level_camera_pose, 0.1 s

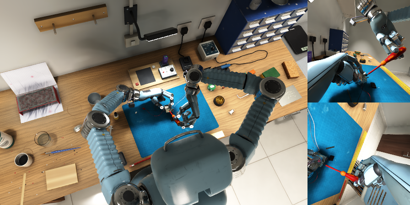R 200 1036 319, -78 50 -38, 63 57 -53, 15, tips 16 72 126, 25 103 127, 7 104 127, -10 65 57, -22 62 51. L 156 1134 423, 51 64 -58, -84 20 -51, 16, tips 14 -73 127, 27 -104 128, 8 -106 127, -9 -64 58, -22 -62 51. Camera 1187, 7 93 36, 100 -8 0
R550759330422550462563557447015t500500500i500500500m500500500r500500500l500500500 L539784356551564442416520449016t500500500i500500500m500500500r500500500l500500500

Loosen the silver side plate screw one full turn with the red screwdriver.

R550759330413541471549561438001t503513495i499491498m500491497l501500500 L539784356551564442416520449002t503484494i498510498m499511498l501500500
